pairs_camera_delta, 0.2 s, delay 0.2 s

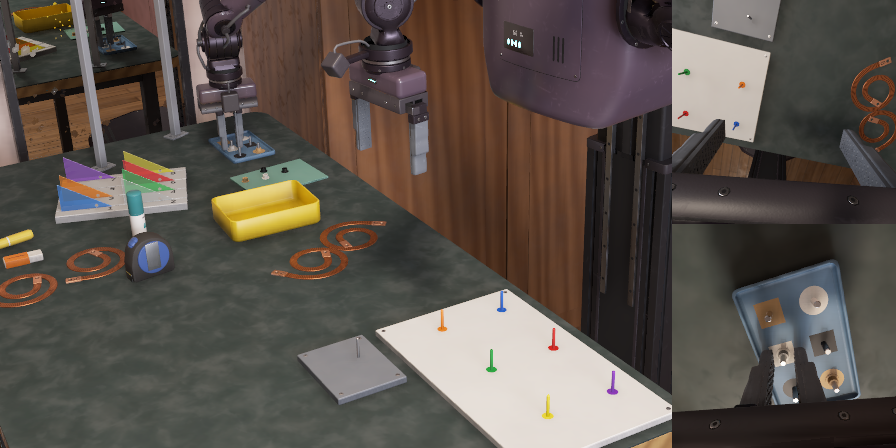R -206 -162 2216, 6 90 43, 96 -16 21, 19. L 73 -97 1508, 6 90 43, -57 -32 76, 110. Base. Camera 811, -6 -90 -43

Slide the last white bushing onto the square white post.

R: position x=+18 y=-29 z=-60 rotation rx=+0.0 ry=-0.5 rz=-0.1 | L: position x=+0 y=+0 z=+0 rotation rx=+0.0 ry=+0.0 rz=+0.1
